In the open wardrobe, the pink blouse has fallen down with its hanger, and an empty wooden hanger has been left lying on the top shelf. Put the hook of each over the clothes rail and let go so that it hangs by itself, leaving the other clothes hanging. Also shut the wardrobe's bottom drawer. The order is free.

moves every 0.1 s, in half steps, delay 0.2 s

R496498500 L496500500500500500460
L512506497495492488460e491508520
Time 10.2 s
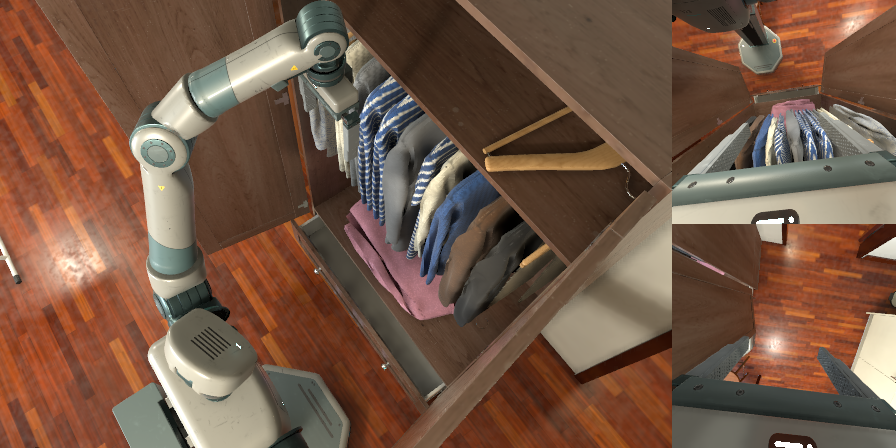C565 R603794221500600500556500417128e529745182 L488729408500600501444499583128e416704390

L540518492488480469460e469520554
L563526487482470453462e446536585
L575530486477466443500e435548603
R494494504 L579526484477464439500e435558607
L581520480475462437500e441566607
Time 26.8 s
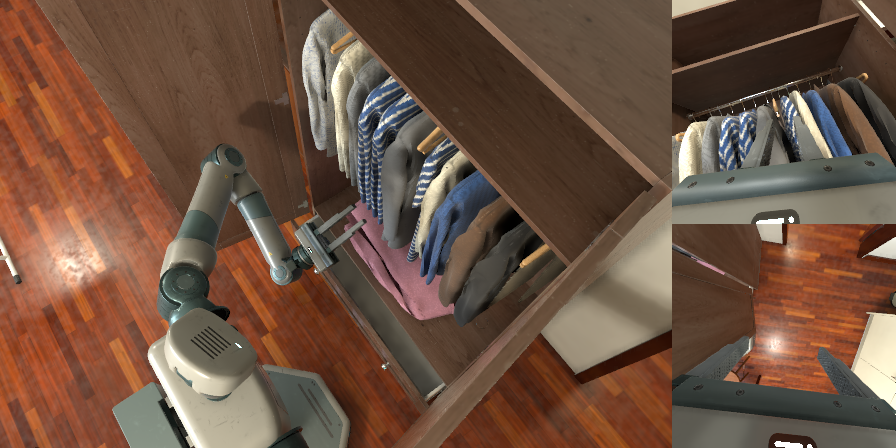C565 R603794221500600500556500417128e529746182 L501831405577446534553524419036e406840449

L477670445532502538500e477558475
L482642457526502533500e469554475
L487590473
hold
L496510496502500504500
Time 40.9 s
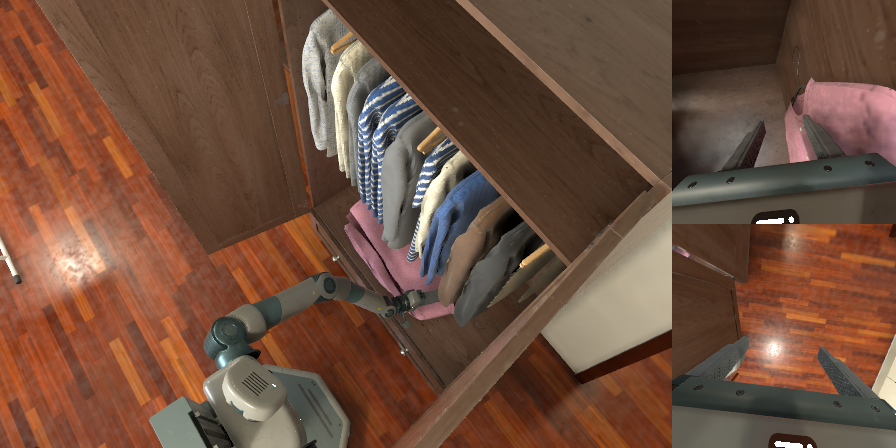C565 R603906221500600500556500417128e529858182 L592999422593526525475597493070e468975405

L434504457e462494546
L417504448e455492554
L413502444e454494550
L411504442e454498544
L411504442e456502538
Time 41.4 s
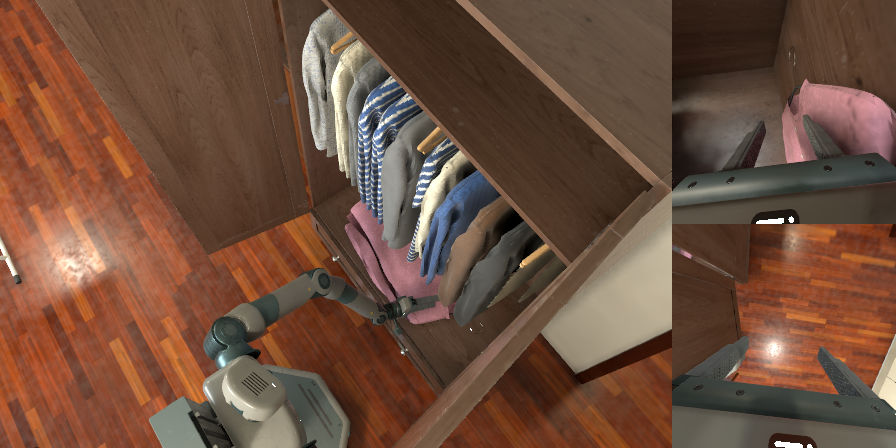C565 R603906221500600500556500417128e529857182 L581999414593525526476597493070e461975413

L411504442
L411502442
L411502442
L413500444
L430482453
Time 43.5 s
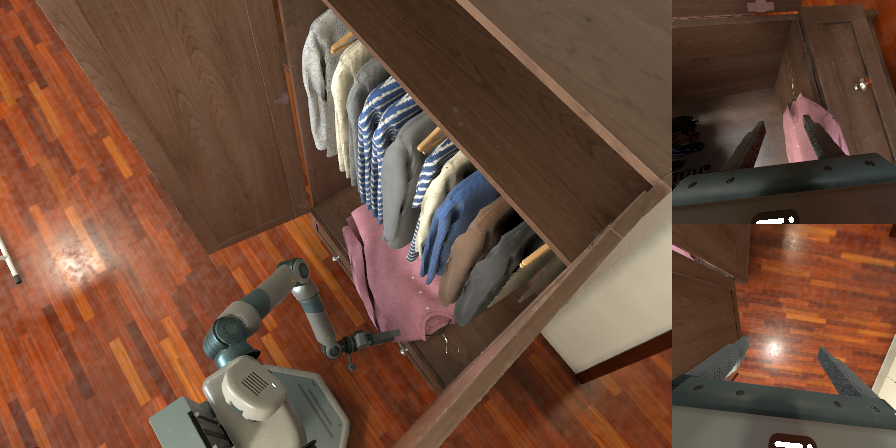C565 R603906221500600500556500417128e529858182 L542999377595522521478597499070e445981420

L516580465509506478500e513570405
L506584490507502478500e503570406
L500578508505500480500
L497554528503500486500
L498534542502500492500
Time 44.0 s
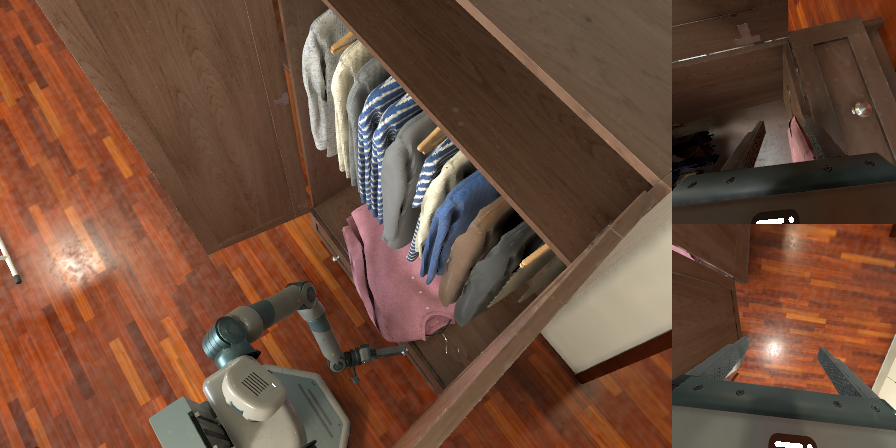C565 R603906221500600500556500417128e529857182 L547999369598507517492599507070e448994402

L499514556500500496500e482506507
L497506562e475500521
L497500566e475496529
L497498562e483492527
L498496544
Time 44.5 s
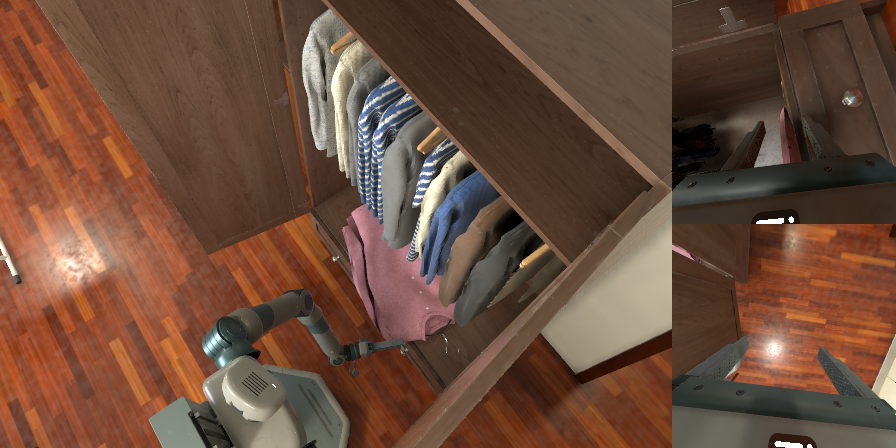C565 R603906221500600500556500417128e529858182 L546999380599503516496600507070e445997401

hold
hold
hold
hold
L500498502500500500460
L500498500500500500460
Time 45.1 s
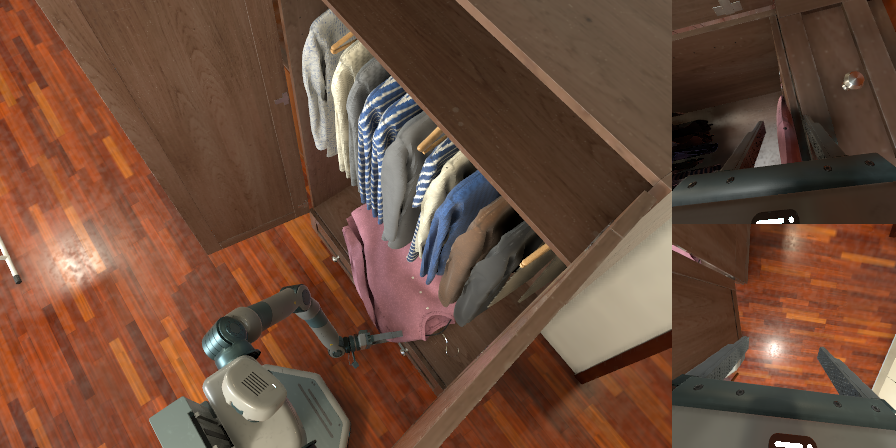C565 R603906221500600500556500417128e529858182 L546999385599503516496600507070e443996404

L500498500500500500460
L498500500500500500490
L498506500498500504490
L498504500496500506490
L494498498494500504490
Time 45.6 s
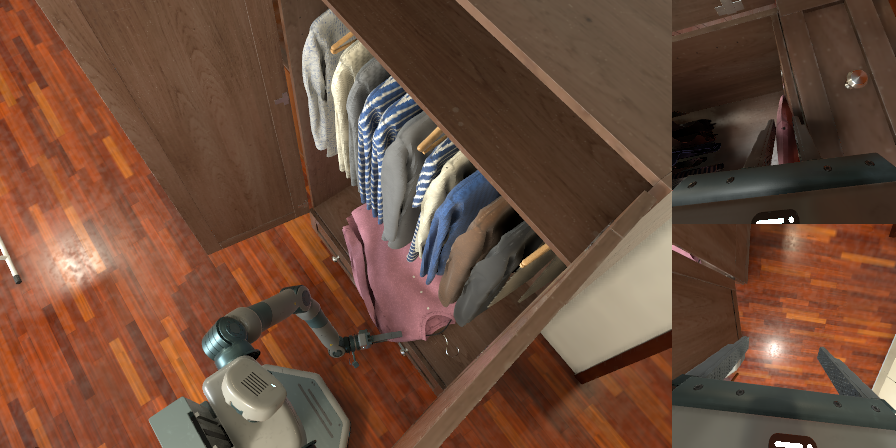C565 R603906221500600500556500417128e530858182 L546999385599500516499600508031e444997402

L472464497484500497500
L444428495473502489500
L424396496463502484500
L414380496461504480490e438456589
L412374498461504478490e438454583
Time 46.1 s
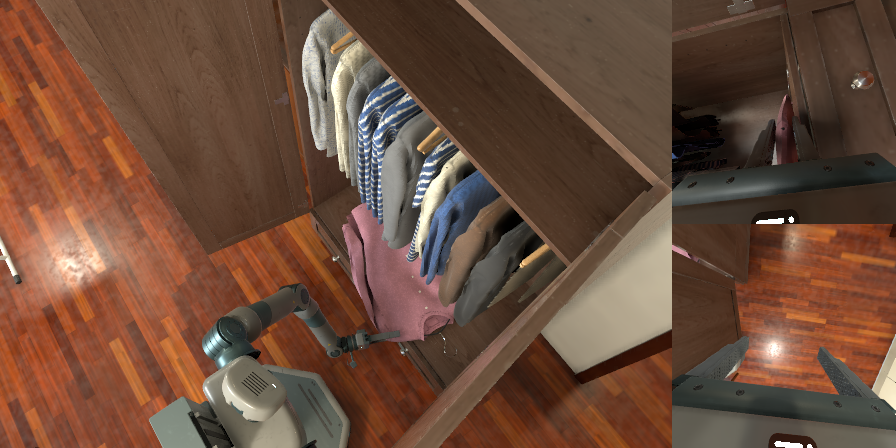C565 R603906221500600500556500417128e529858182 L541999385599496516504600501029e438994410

L410376498461504480490e436454577
L408376502461504482500e431454573
L404378505463502480500e429458564
L402380505465502480500e427460556
L400386505465502482500e424462550
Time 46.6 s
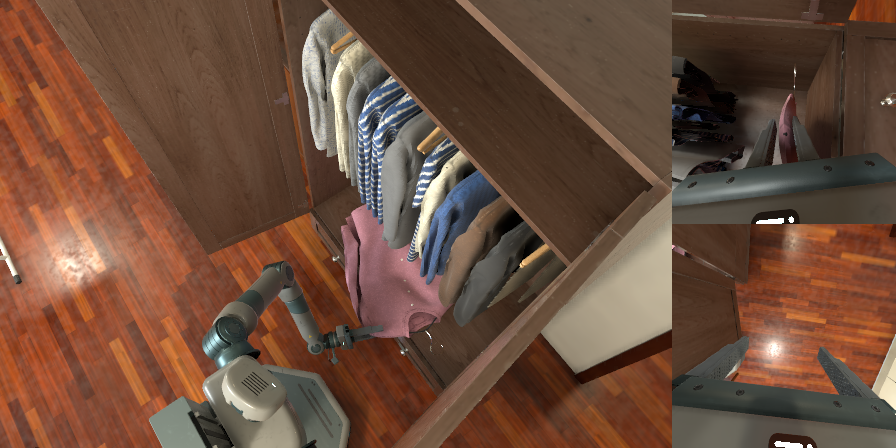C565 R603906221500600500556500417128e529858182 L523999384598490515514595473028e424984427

L398390507465502482500e422462546
L394392509467502484500e418460542
L392396511467502484500e410460536
L389398513469502483500e389464527
L387402516469500483500e383464522
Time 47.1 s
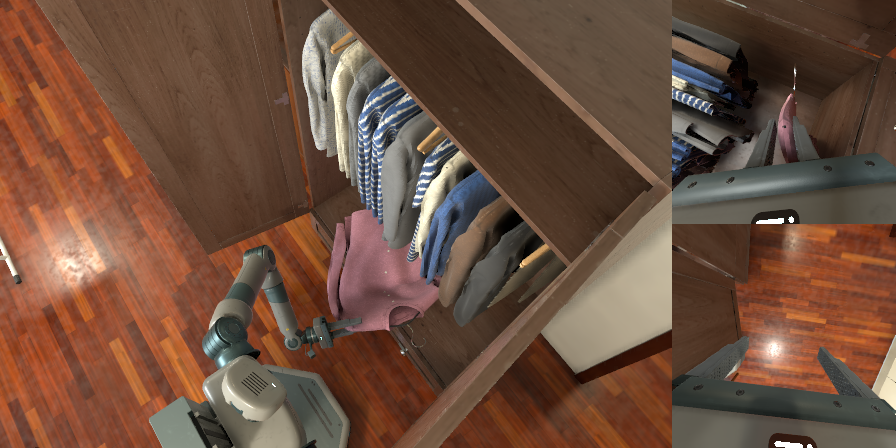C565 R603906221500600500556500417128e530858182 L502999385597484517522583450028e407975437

L385404520471500481500e387458520
L385406522471500481500e393452517
L383410526473500481500e382448510
L381412528473498483500e380442504
L381414532473498483500
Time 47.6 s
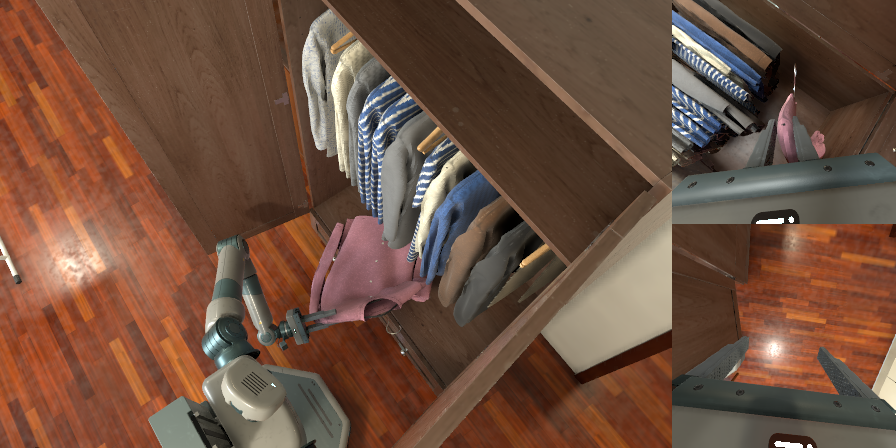C565 R603906221500600500556500417128e530858182 L479996389596479520529567432028e383964442

L380416534473496483500
L380418538473496481500e387420491
L380420542475494481500
L380422546475494481500
L382422552475494481500
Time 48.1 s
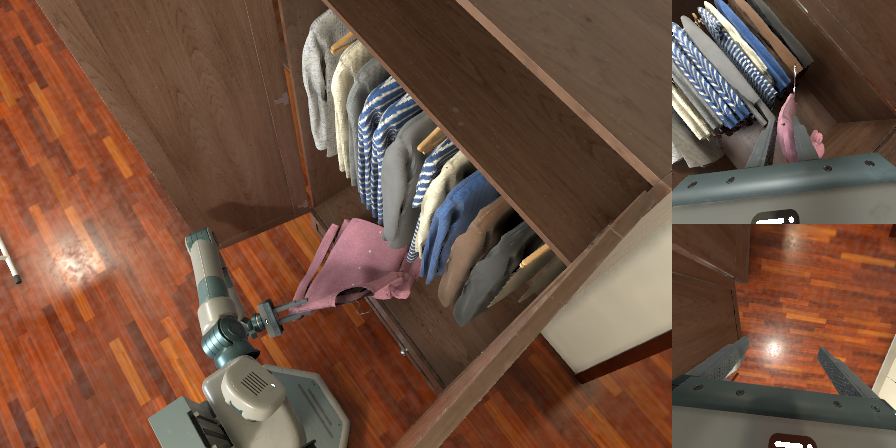C565 R603906221500600500556500417128e530858183 L454979395593474525536549420028e358948441

L385422558475492481500
L387422566477490481500
L391422573479486479500
L398422583481482479500
L404422591483480479500
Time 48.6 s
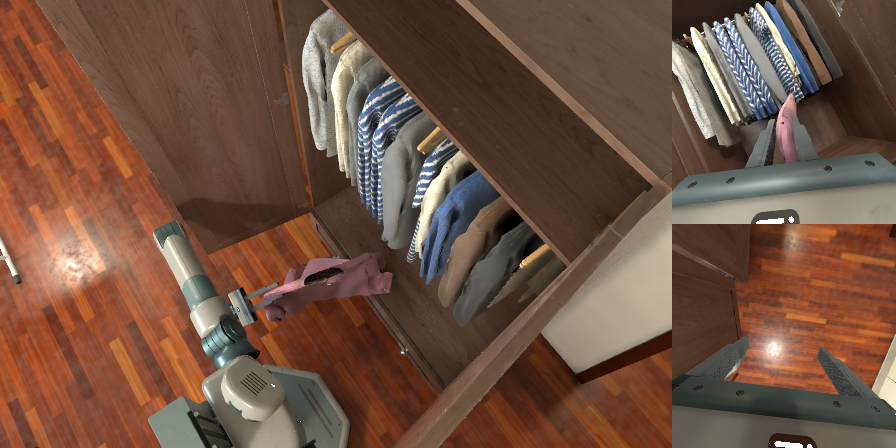C565 R603906221500600500556500417128e530858183 L430964407588469535544529415028e341924437

L409422599485476479500
L411422604487474477500
L413426608489468477500
L413428612491466474500
L413430614493462474500e464432452
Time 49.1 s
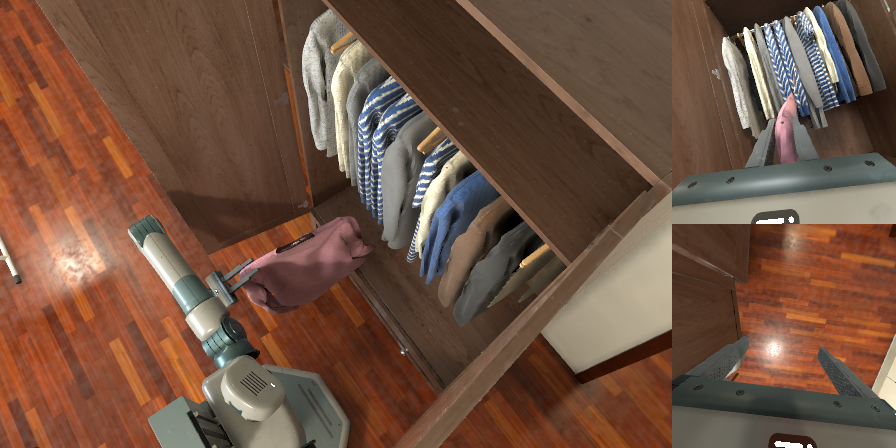C565 R603906221500600500556500417128e530857183 L411949426577463552559512420028e332901430

L415434610493460474500e451444438
L436454579495470480500e457468448
Le472488469
L485492517500492494500
hold
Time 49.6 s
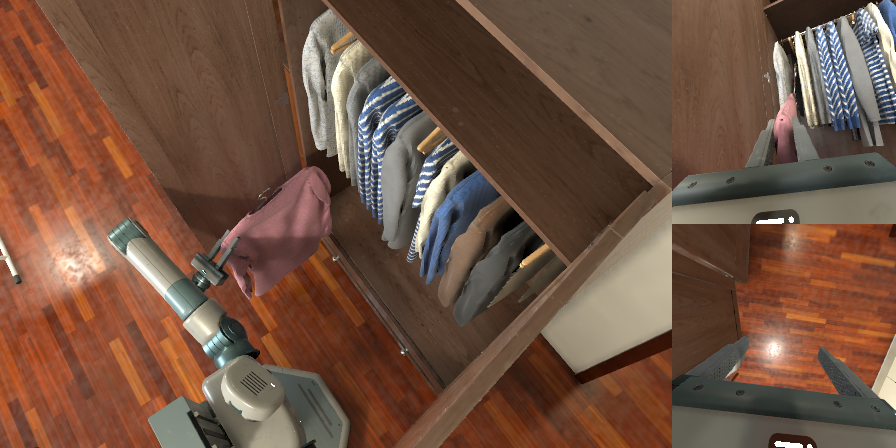C565 R603906221500600500556500417128e530857183 L395936447557457570577498436028e325889420

hold
L498496498504500496500
hold
hold
L500498500
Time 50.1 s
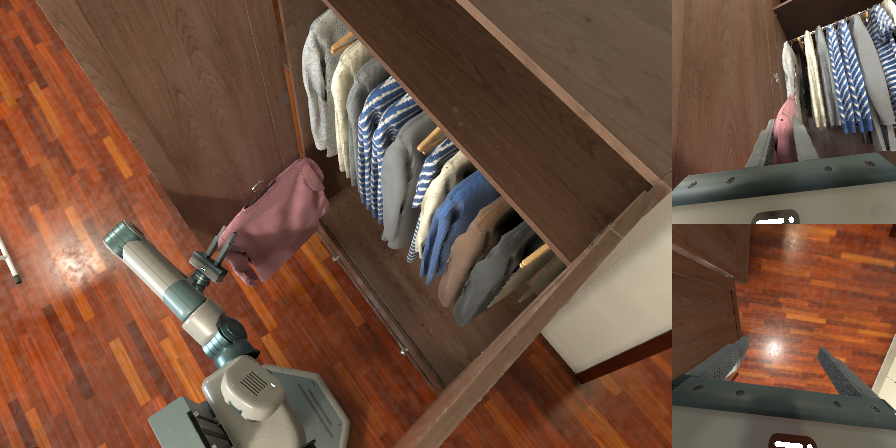C565 R603906221500600500556500417128e530857183 L394936448555457571578497438028e324890420

L517486513506504492500e490506494
L546466538509512480500e484516491
L573444561513518471500e486524495
L588428574513520469500e494528506
L590418576511516473500
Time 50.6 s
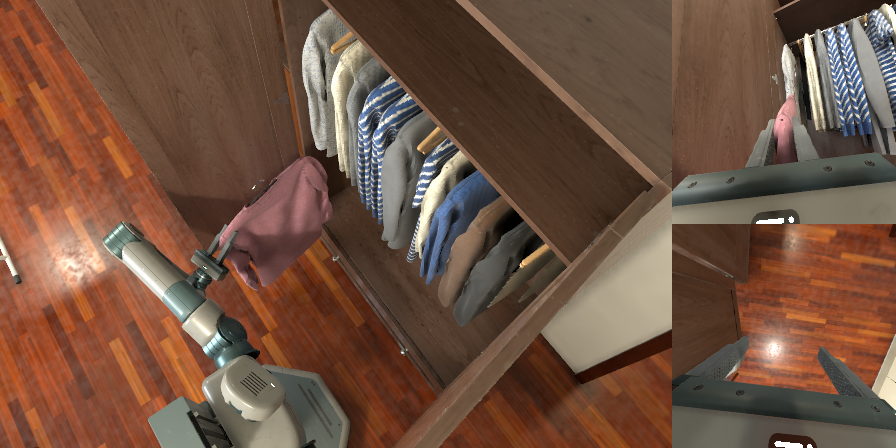C565 R603906221500600500556500417128e530858183 L399934451555452568576495435028e323892419

L588412574509510480500
L586408572507506484500
L583404568505504488500e509506514
L579398566503504488500
L575394564504504490500
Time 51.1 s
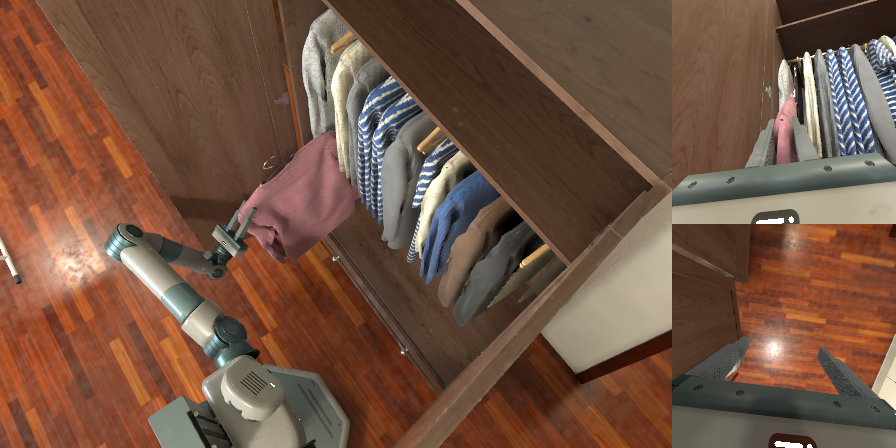C565 R603906222500600500556500417128e530858183 L417917467553441560568488428028e323895421

L571388565504504490500
L567386563504504490500
L565382559504504490500
L563380557504504490500
L561376555504504490500
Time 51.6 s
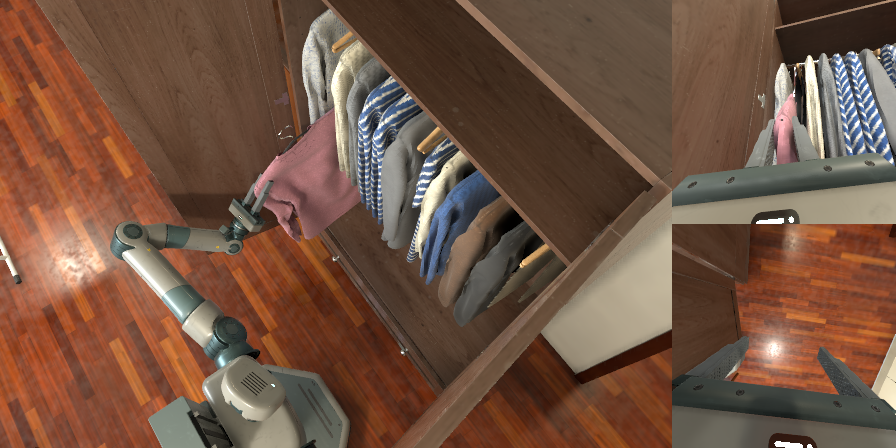C565 R603906221500600500556500417128e530858183 L433897481553438558565486426028e325897423

L559376553502504492500
L559376553502502492500
L557374551502502494500
L557374551
L554372549500500494500
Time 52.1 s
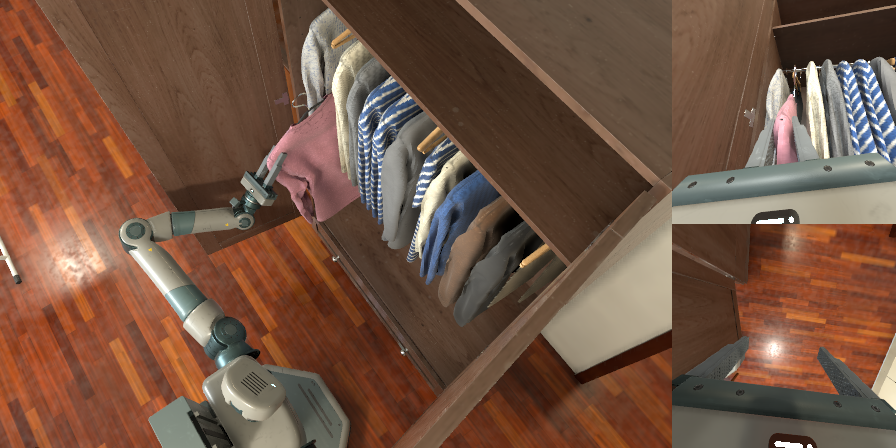C565 R603906221500600500556500417128e530858183 L446872493553436556562484423028e331903429

L552372550498498494500
L552374550498496496500
L555376551496496498500e603546563
L557378553496496500500e613538567
L557376551496498502500
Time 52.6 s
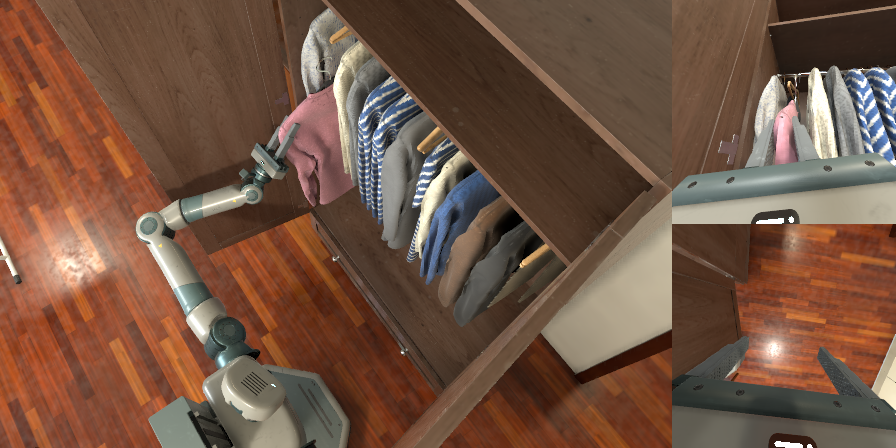C565 R603906221500600500556500417128e530858183 L458847503554436555560483422028e345911441

L553374551498496500500
L555372553498494498500
L559372555498494498500
L561372555496492498500
L561372553496492500500
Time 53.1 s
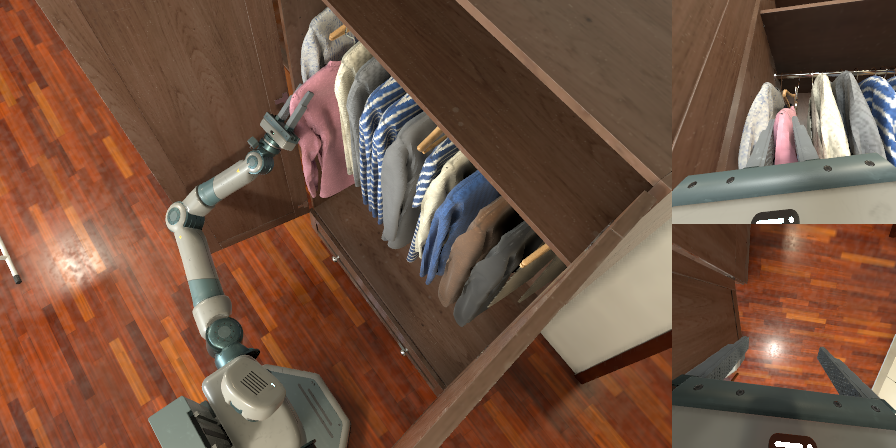C565 R603906221500600500556500417128e530857182 L471824514559442556559483421028e368911451

L559372555496492500500
L559372555496492502500
L546392548
L526426531
hold
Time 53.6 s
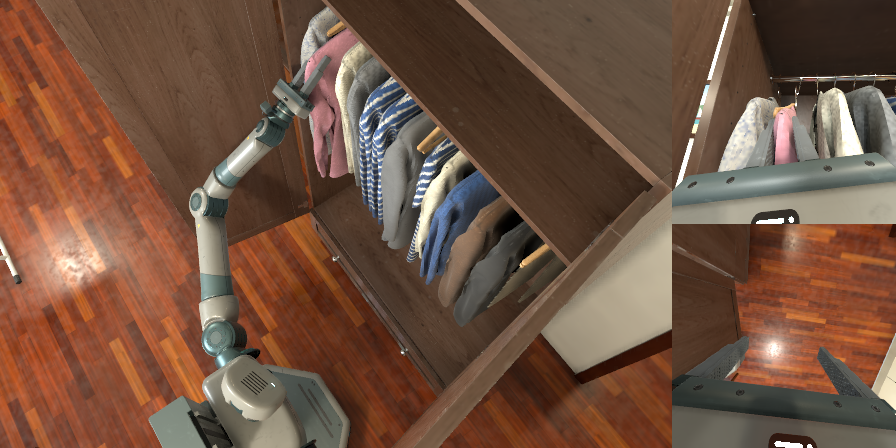C565 R603906221500600500556500417128e530857182 L484800524562447559559482422028e389890453

R496496500
hold
L496490510
L494490506
L484494493504496494500
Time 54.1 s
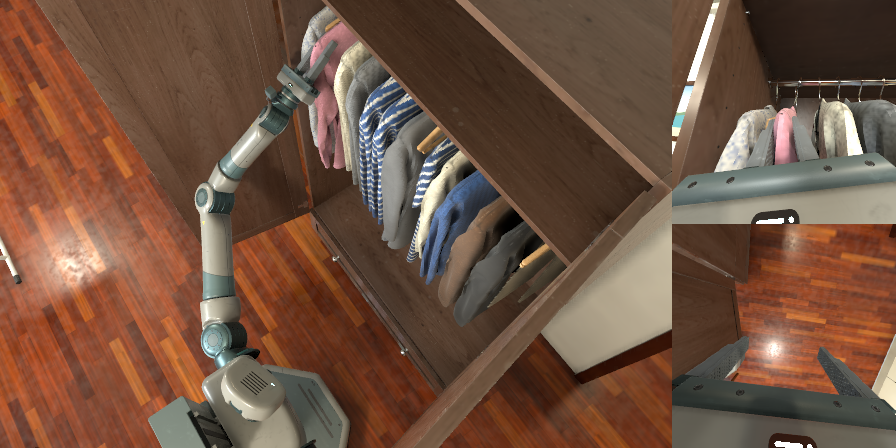C565 R603906221500600500556500417128e530857182 L486794526562448559560482422028e391886452

L475498475504498492500
L472500459506502490500
L479498447507504488500
L497492446507506484500
L516486449509506480500
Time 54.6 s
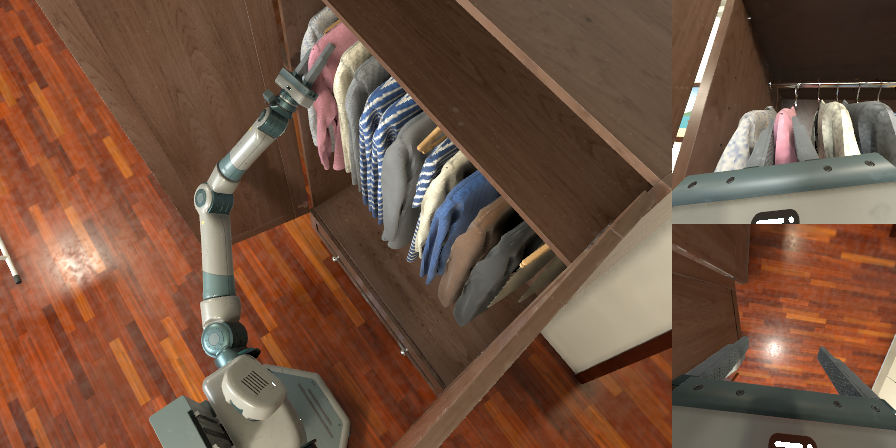C565 R603906222500600500556500417128e530857182 L484795522560446559560481422028e388891453

L530478462511508475500
R500500498 L535470478513506471500
L540466494513506469500
L540470506513506471500
L530480507509506476500
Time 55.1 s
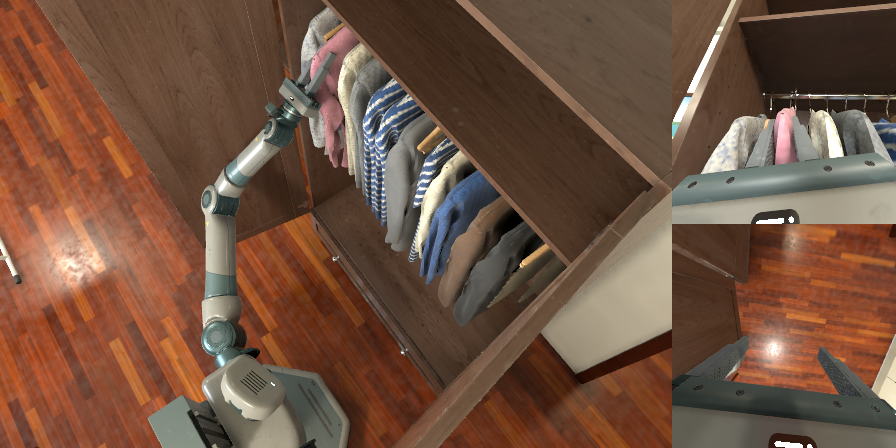C565 R603906222500600500556500417128e530857182 L487792515554435553556481420028e399898455

L516486503
hold
hold
hold
L500490492
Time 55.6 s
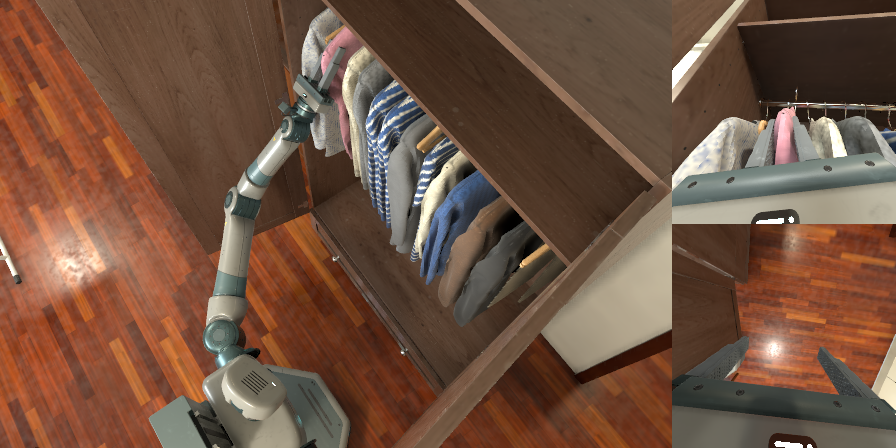C565 R603906222500600500556500417128e530857182 L492790517549428550554480418028e410902455

L504482492
L512470493500504492500
L522462497498504494500
L530460505496504496500
L534464508494504498500
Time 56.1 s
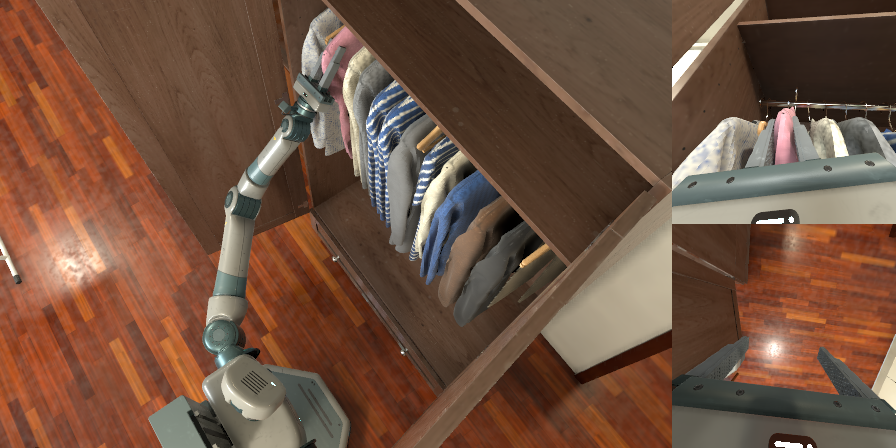C565 R603906222500600500556500417128e530857182 L493788517549429550554479418028e411899454

L539470512494504500500
L539480510494504502500
L532492506494504504500
L526506503494502506500
L522520501494502506500
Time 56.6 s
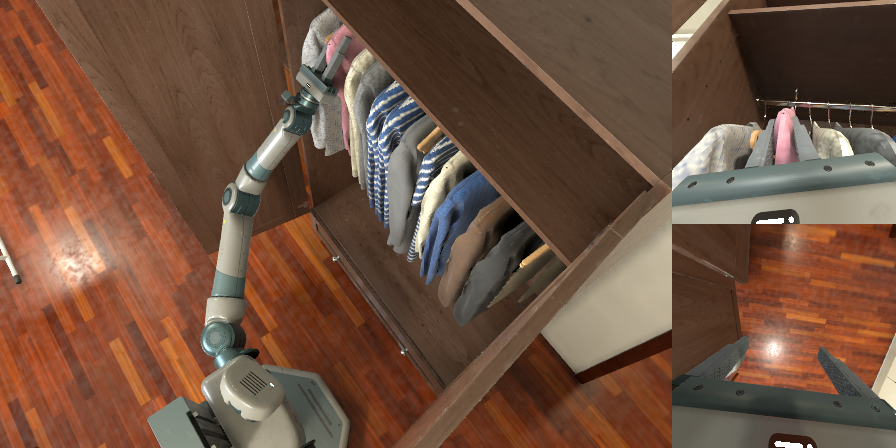C565 R602906221500600500556500417128e530857182 L497783520553434553554478419029e411887452

L514530499492502508500
L506536498490504510500
L504532496490504508500
hold
R496496498
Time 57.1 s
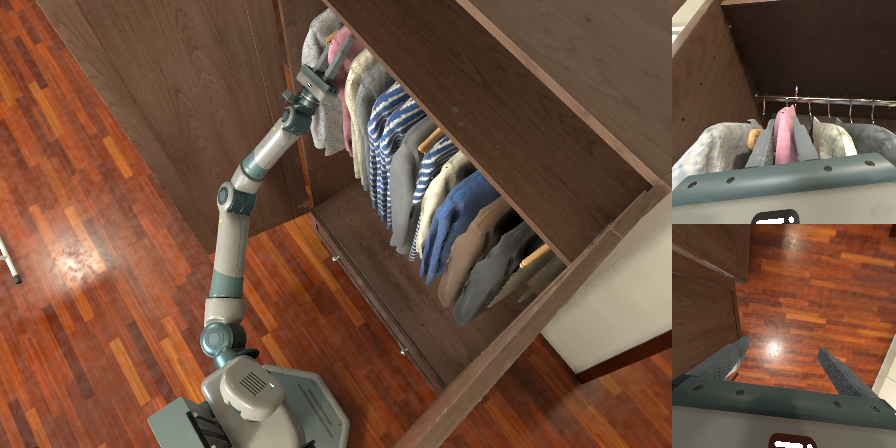C565 R603906221500600500556500417128e530857182 L499786520556438555556479420028e407886452

hold
hold
L502506502498502500500
L514498505500502498500
L522498509500502500500
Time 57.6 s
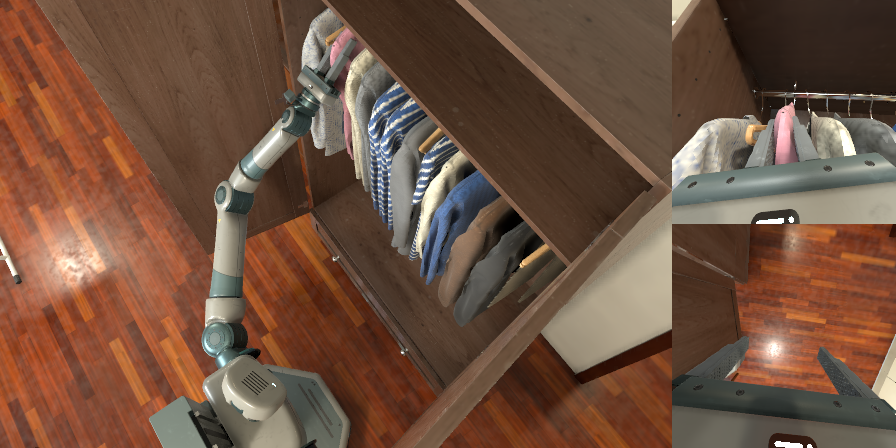C565 R603906221500600500556500417128e530857182 L499786519557439556556479420028e406885452

L531500511498502502500
L528506507496502504500
R502502498 L522516503494502504500
L516524499492502506500
L512530497492504508500
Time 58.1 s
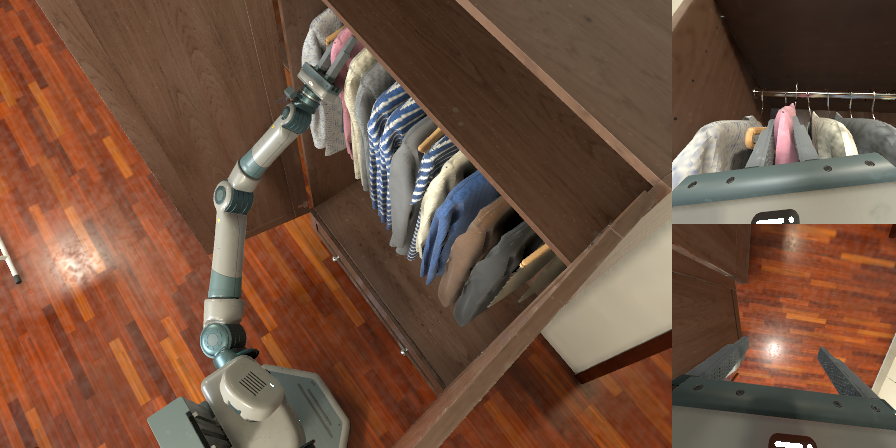C565 R602906221500600500556500417128e530857182 L500785520558441556557480420028e407882451

L506528494492504508500
L485510489494502504500
R496496498 L487508489
L490508492494504502500
hold
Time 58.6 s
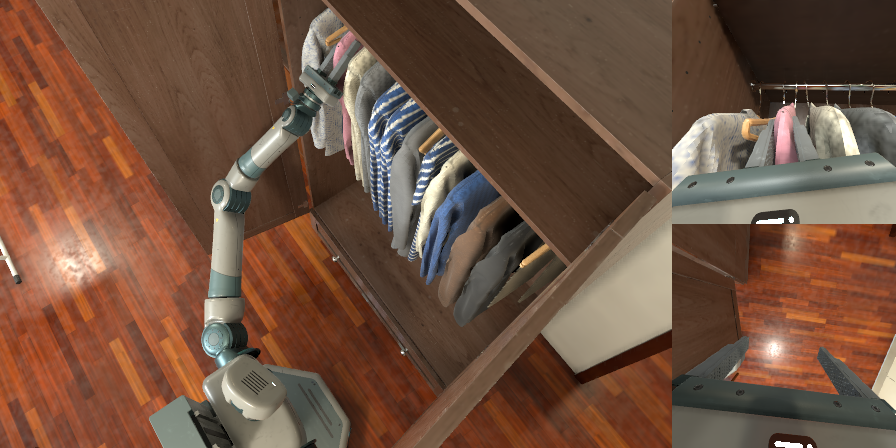C565 R603906221500600500556500417128e530857182 L501788519560445557558481421028e404882451

L496510500
L496510500
L498510500
L498512498492504502520
hold
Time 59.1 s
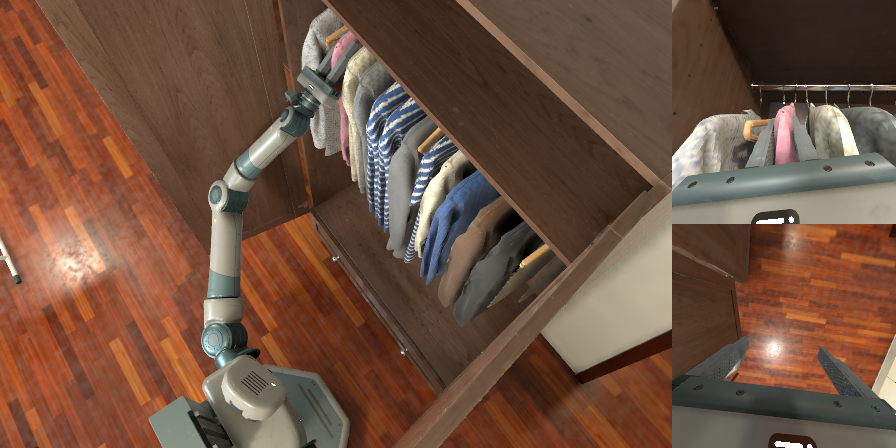C565 R603906221500600500556500417128e530857182 L501788519561445557558481421028e403881451

hold
L496500500
hold
hold
L492504492
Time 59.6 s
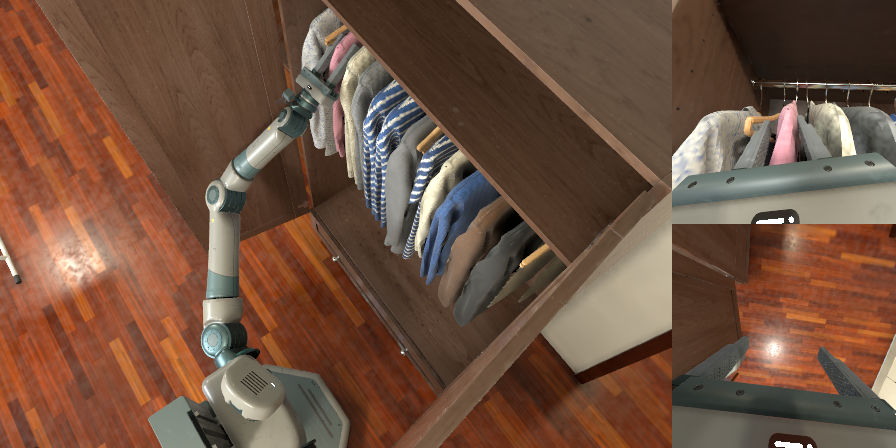C565 R603906221500600500556500417128e530857182 L500790519562447558557479420048e401881451

L477508481
L462514470
L450518464
L442522459
L429526449
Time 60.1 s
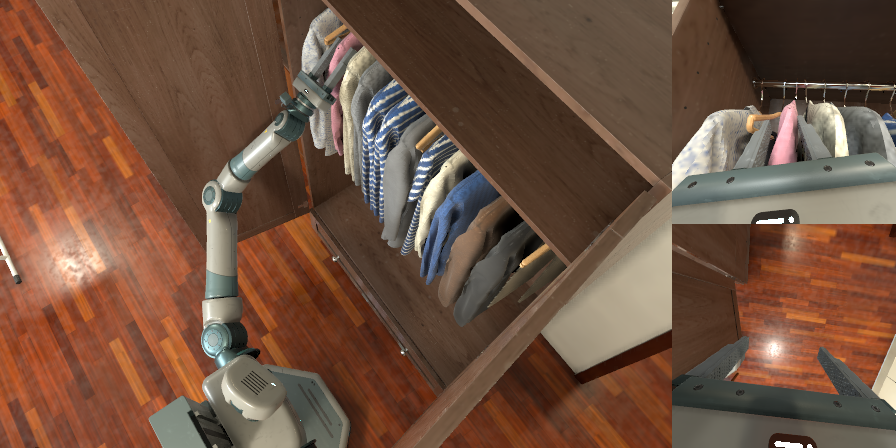C565 R603906221500600500556500417128e530857182 L496792516562448558557479420048e395884452

L419530440
L411532432
L406532430
L406532428
L406532428
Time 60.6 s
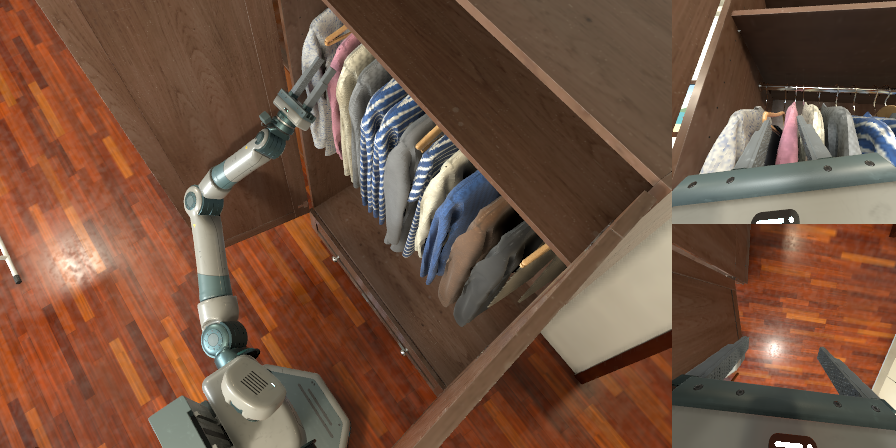C565 R603906221500600500556500417128e530857182 L480798504562447558557479421048e377892451

L406532428
L423528440
L450518462
hold
hold
